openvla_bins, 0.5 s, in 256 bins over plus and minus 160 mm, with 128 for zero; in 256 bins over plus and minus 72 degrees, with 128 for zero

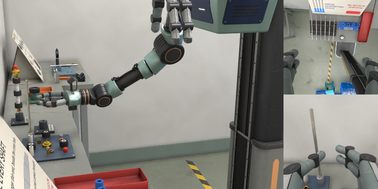R -373 26 1512, -93 9 -34, -36 -26 90, 21, tips 0 -20 145, 12 18 146, -12 18 146. L 48 -122 772, 0 96 28, -27 -27 92, 126, tips 0 75 145, 12 -74 147, -12 -74 147. Base. Camera 1436, 0 -96 -28

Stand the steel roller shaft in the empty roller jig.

132 145 104 128 128 128 48 128 128 128 128 129 128 128 128 128 128 128 127 128 128 128 255 128 128 128 128 128 128 128 128 128 128 128 128
